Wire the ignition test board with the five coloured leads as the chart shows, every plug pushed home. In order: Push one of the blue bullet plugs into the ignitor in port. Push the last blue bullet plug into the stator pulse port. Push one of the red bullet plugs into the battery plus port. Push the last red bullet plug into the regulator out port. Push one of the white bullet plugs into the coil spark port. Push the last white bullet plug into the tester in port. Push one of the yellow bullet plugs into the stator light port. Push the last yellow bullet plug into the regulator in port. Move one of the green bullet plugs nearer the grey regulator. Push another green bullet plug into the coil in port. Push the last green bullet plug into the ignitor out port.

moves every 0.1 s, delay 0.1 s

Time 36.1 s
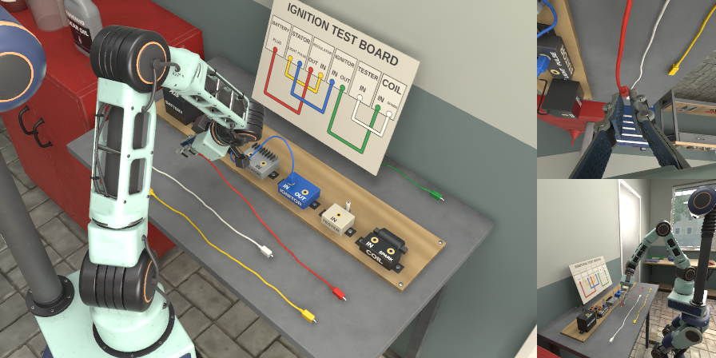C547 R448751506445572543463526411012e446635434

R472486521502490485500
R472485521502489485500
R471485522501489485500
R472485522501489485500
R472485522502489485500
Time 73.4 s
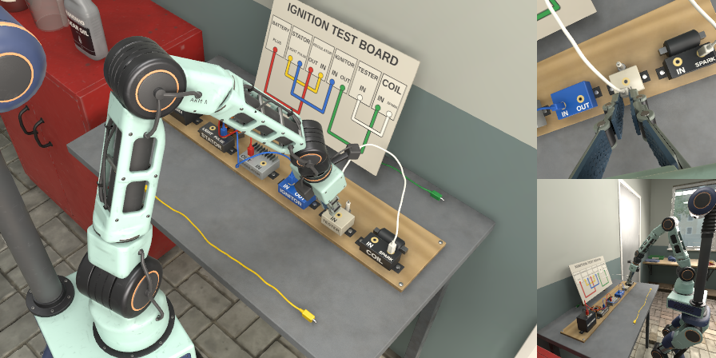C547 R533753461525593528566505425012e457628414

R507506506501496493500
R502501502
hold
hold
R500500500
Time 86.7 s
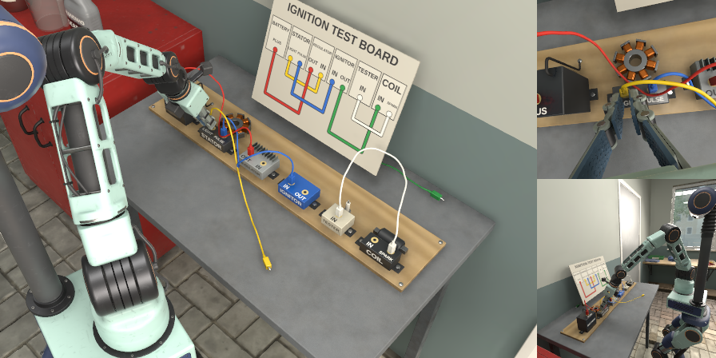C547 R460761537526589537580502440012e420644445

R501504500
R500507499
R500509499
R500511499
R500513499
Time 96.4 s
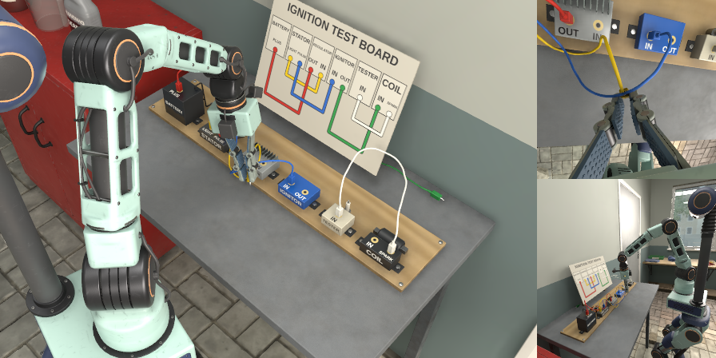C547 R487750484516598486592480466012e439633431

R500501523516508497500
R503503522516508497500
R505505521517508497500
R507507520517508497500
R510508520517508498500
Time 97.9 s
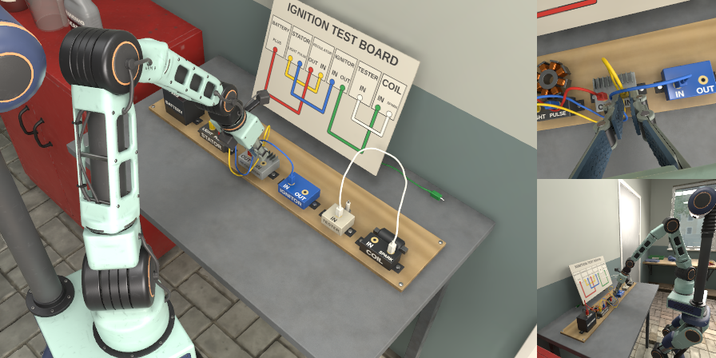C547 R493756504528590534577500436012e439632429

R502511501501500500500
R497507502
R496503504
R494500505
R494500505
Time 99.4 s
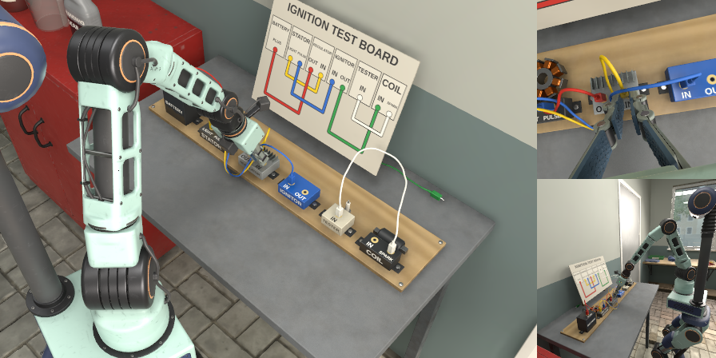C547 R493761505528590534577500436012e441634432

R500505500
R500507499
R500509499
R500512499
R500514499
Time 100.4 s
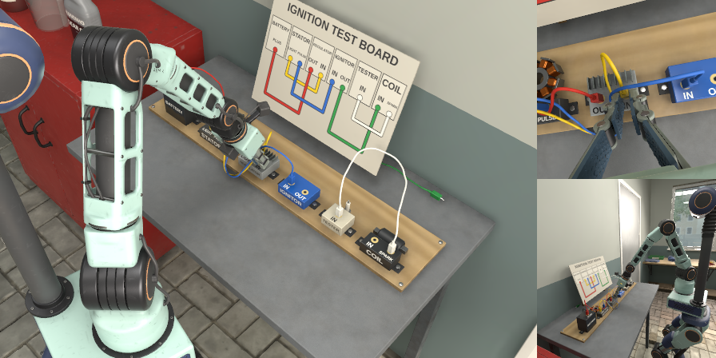C547 R493764505529589536577501436012e441635434

R500501500
R500500500
R500499500
hold
hold
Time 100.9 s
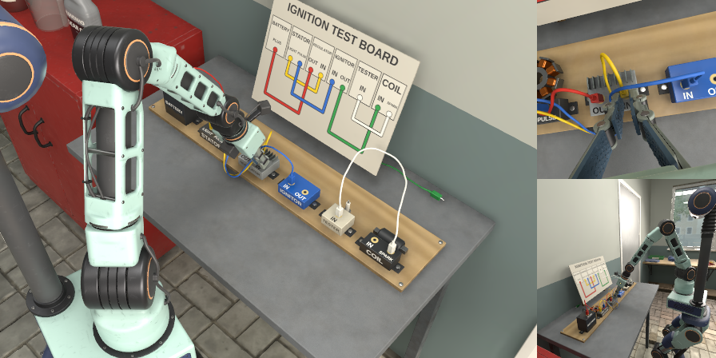C547 R493764505528590535577500436012e441635434

R500499499500500500512
hold
hold
hold
hold
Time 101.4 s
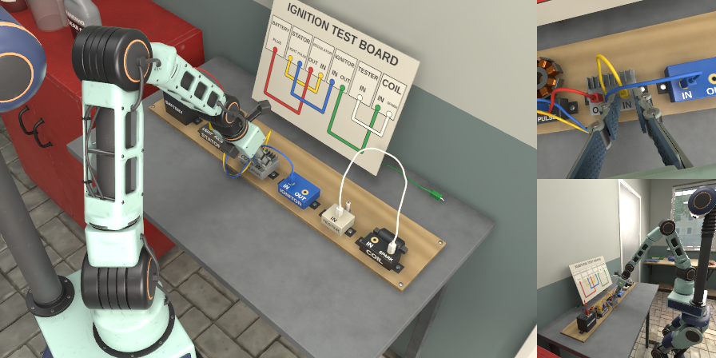C547 R493763505528590534577500436024e441634433

hold
Re505500499
Re508499498
Re509499497
Re509499497
R499499499e508498495
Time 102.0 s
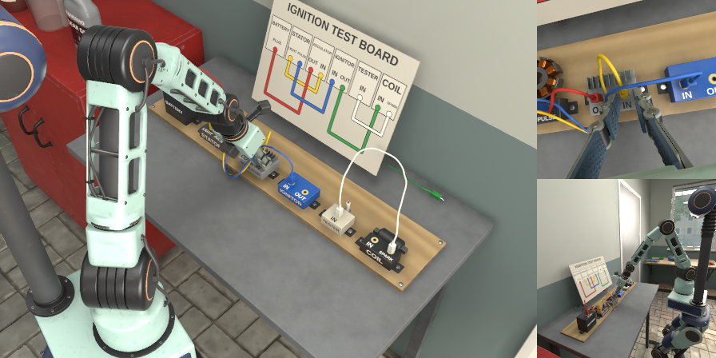C547 R493763505528590534577500436024e445634432

R495491494e501494487
R490481488499500501500e496489477
R483473479496500503500e497484465
R481470473493499505500e499484460
R485468466490498507500
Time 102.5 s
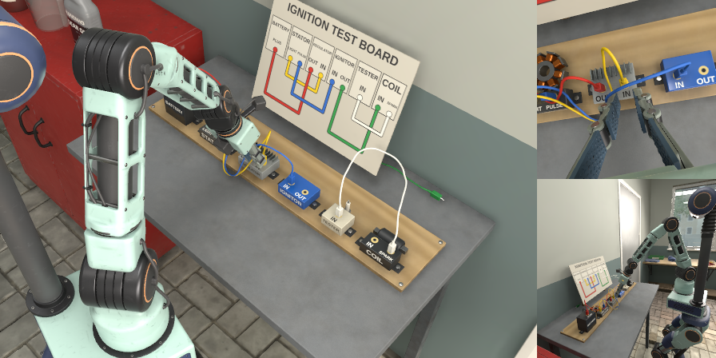C547 R488754498526591531577500436024e444628418

R491468463489497508500
R500469461490497509500
R507471460490498508500
R510472461490498508500
R510474464490498507500
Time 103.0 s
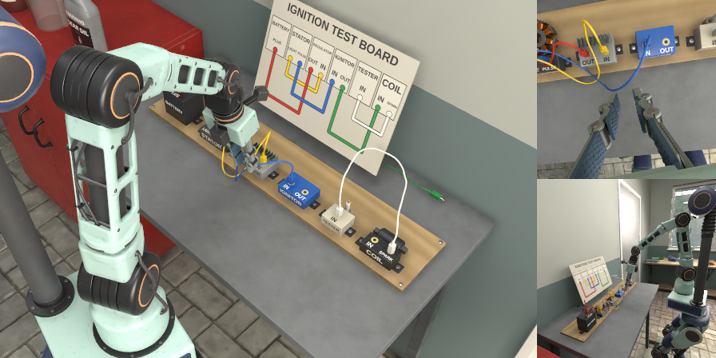C547 R486739480513598517580500440024e443624402

R509479471492498506500
R506486480494499504500
R503494490
hold
hold
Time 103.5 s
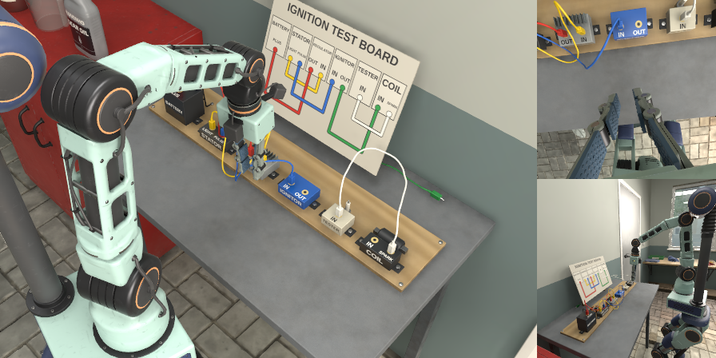C547 R490730467504600506581500442024e442623397

hold
B501498500
B502492500
B504485500
B507478500
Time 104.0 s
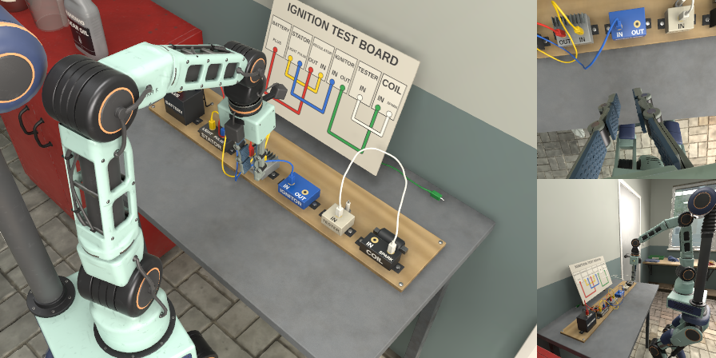C547 R491730466504600505581500442024e445623395

B509472500
B510468500
B510467500
B510468500
B509470500
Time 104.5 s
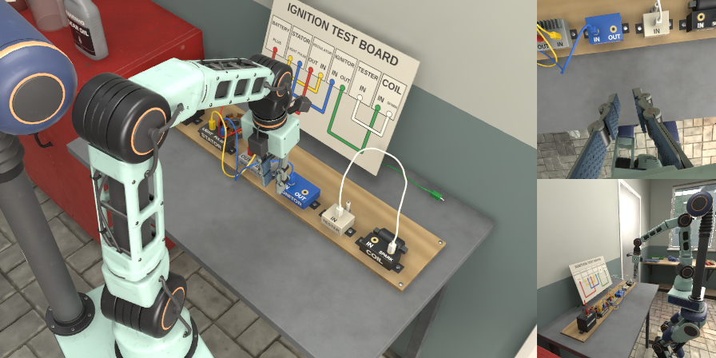C547 R503730456504600506581500442024e456623386

B507475500
B506480500
B504488500
hold
hold
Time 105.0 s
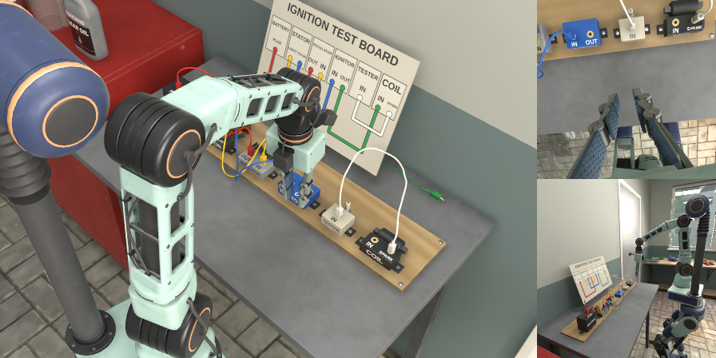C547 R513730448504600506581500442024e466623378

hold
hold
hold
hold
R510500491503497499508
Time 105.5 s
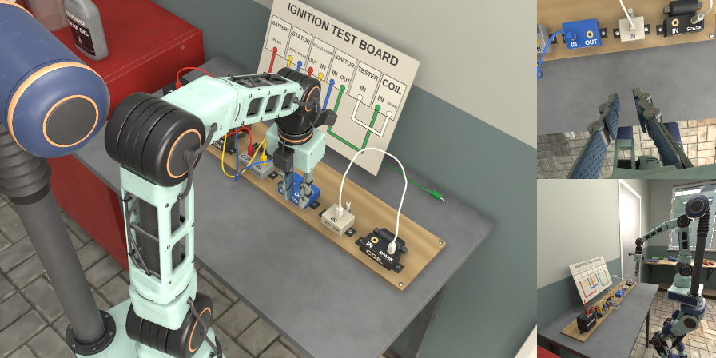C547 R513730448504600506581500442024e465623378

R521499482505493499500
R532498472508489498500
R538498467510487498500
R541498464511486498500
R542499463510485497500
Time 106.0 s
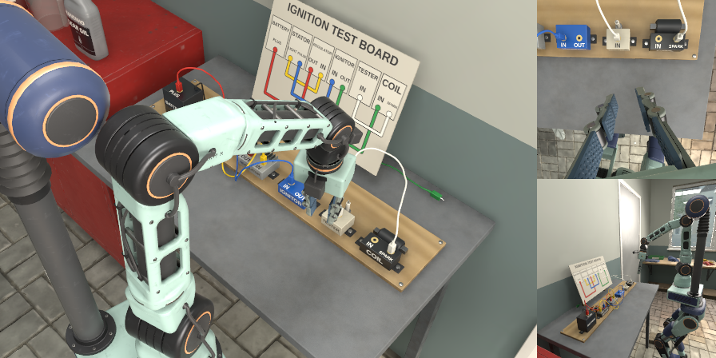C547 R529729433504597522591506459032e464623370

R542499464510485497500
R543499465510485497500
R544500470510485497500
R544501476510484496500
R543502484510484496500
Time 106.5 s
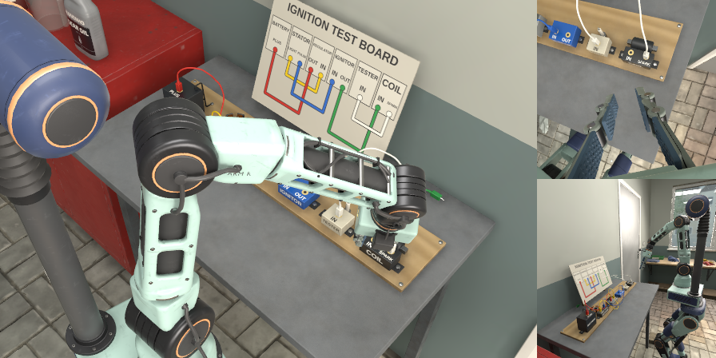C547 R550729418500592540598507484032e471623375

R543503491510485497500
R545504502509488498500
R547505511507491498500
R545505522505493498500e544526520
R542505530505493498500e539527519
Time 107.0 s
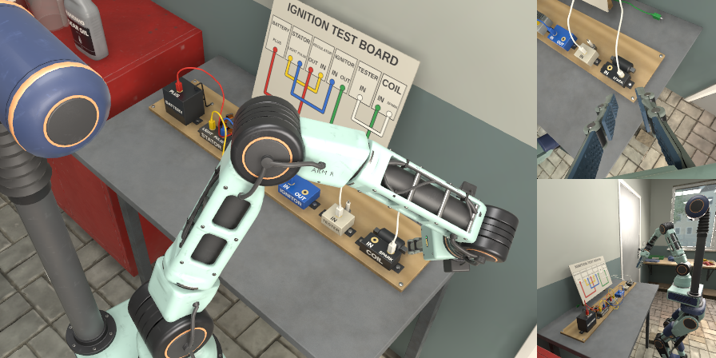C547 R574730417492584554600505508032e498633388

R539506537505494498500e536528516
R538507539505495498500e534529513
R534508541504495498500e531531512
R530511544504495498500e529532512
R526516546504496499500e525533513
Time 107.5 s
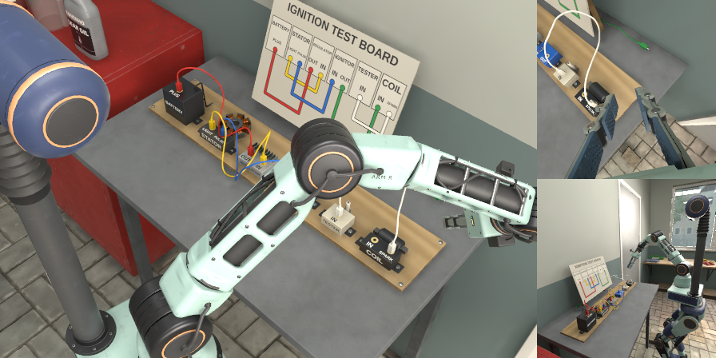C547 R597735439486579559598501521032e522654397

R520520547503498499500e520531515
R514523548
R509525548
R506527546
R504527543
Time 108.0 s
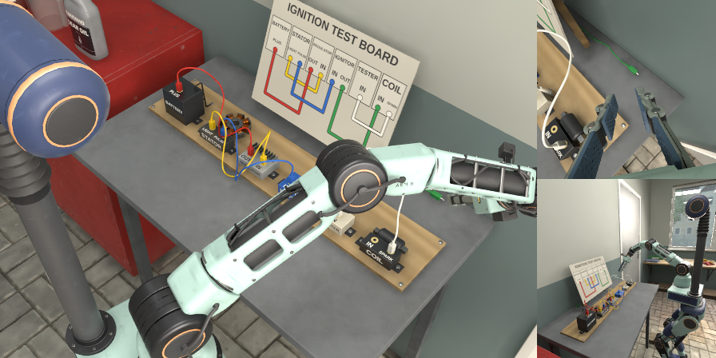C547 R604746461485578561597501524032e530668404

R502520535
R501514525
R501507513
hold
hold
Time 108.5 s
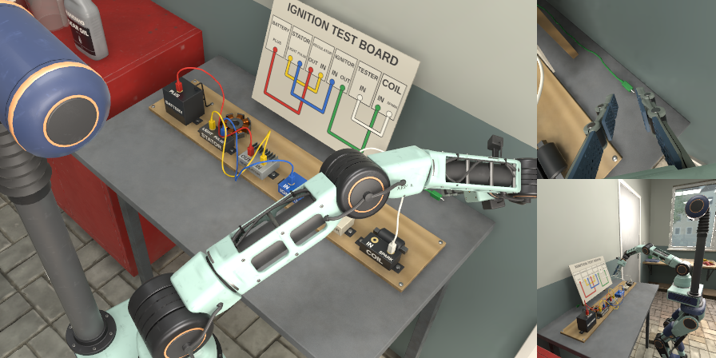C547 R605754475486578561597500523032e533678410

hold
R498508506
R496517513
R494526520
R494528522
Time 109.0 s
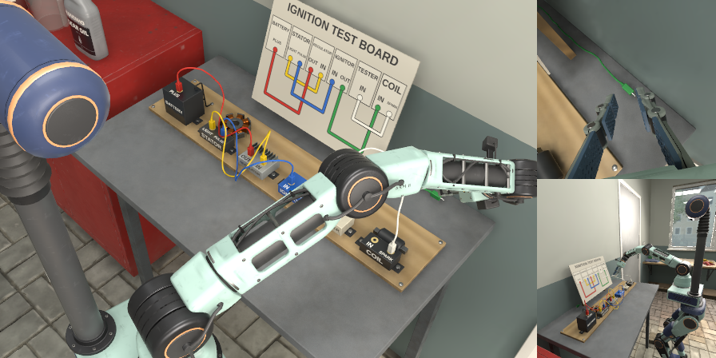C547 R604759478486578561597500523032e533680411

R495528519
R496524515e499515510
R497519511e499513508
R498514507e500509505
R499508503
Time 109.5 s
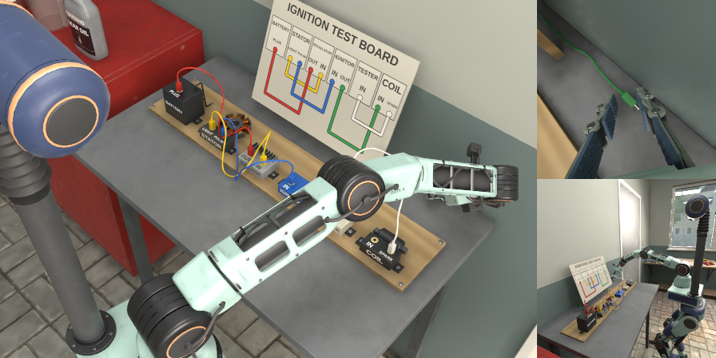C547 R602772487486578561597500523032e534688416

R500504501
hold
R500500500
R500500500500500500468
R500500500
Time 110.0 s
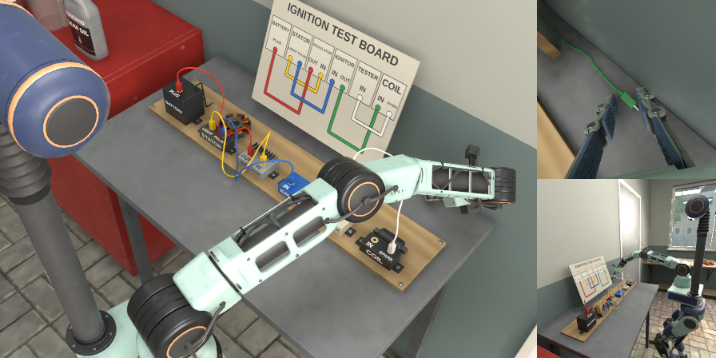C547 R602774487486578561597500523029e534690417

hold
hold
hold
hold
hold
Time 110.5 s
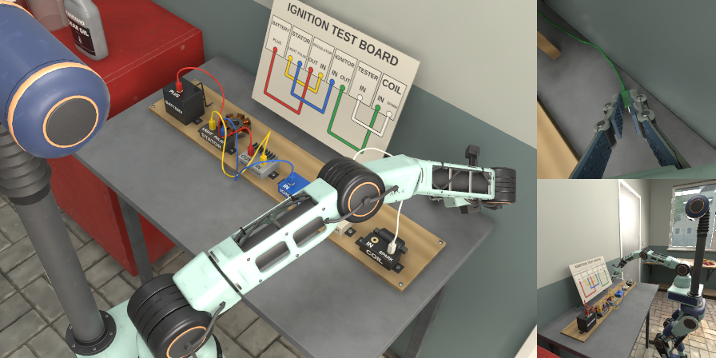C547 R602774487486578561597500523012e534690417

hold
hold
Re496503507
Re495506511
R499500501e494506512
Re495506510
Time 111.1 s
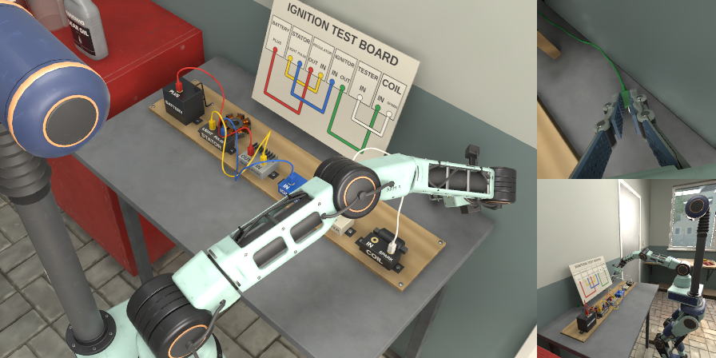C547 R602774487486578561597500523012e532691420

R500492498500501500500
R503481495500503500500
R507468486501508500500e490472500
R511462476501513500500
R513458470501516500500
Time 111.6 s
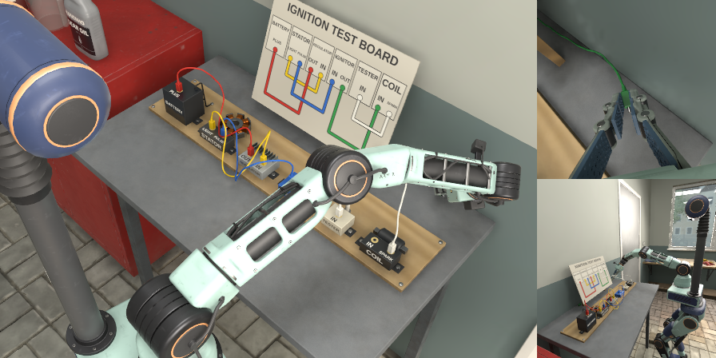C547 R604762481494577563599499511012e527681421

R514457469500517500500
R513455473500518500500
R510453477500517500500e477466496
R508449480500518500500e474467497
R506448485500518500500e472469497
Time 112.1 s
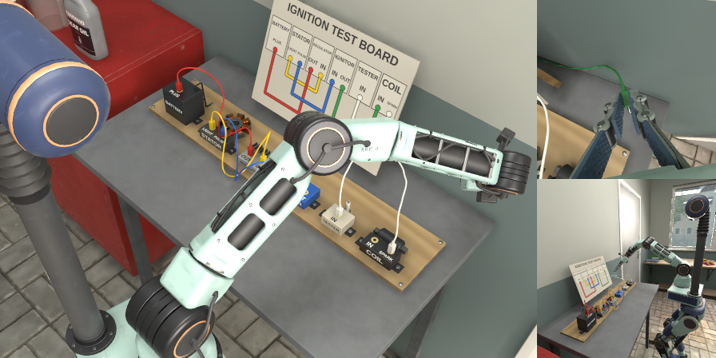C547 R610740468513576563598499481012e518664418

R504447489501518500500e471471497
R502447492501517500500e471475497
R501445494501517499500e471477497
R501446495501517499500e472481498
R501447495501517500500e476485500
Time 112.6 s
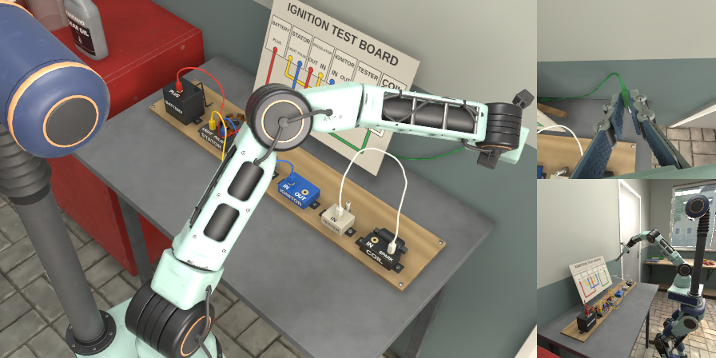C547 R611708463535575556585499448012e500647417

R502445495501518500500e478489501
R501445495501518500500e481492502
R501447496501517499500e485495503
R500446494501517499500e488497503
R497448492501517500500e491498503
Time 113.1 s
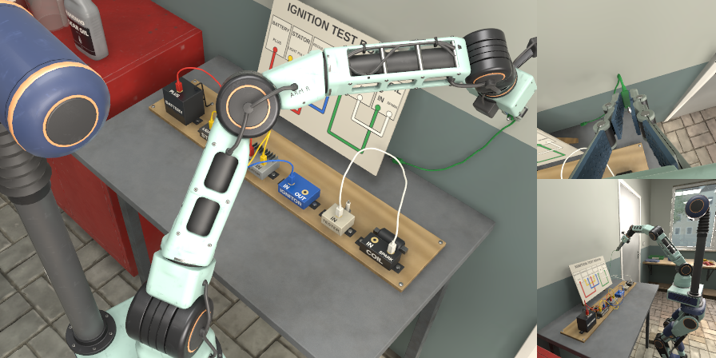C547 R612678459552575542563499423012e490643418

R493449489501515500500e492496500
R488450485501510499500e492493494
R483453480501506499500
R480455476501503499500
R476458474501502499500
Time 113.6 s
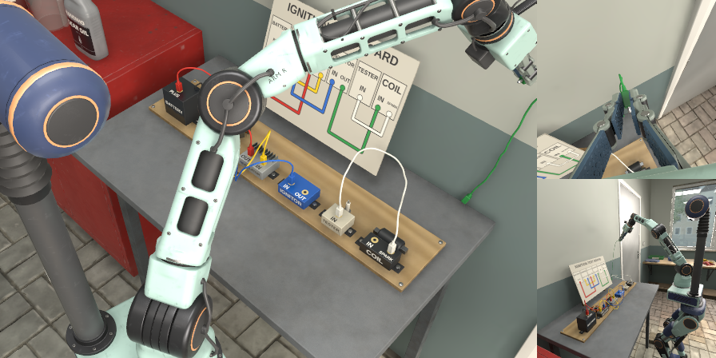C547 R605652450560573533549500413012e485638413

R473462472501502499500
R469467470500502501500e478485483
R467473467498502503500e482488484
R466482465496503507500
R464490464495504510500
